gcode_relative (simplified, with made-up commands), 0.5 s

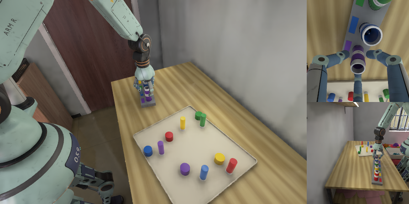R 440 232 77, -1 0 -100, 94 -35 -1, 42, tips 0 -30 147, 25 15 146, -25 15 147. Base. Camera 328 -394 551, 16 74 -66, 95 -30 -11

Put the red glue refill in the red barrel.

G91 G1 X5.3 Y-16.7 Z34.0 A0.0 B0.0 C0.0 S42.9
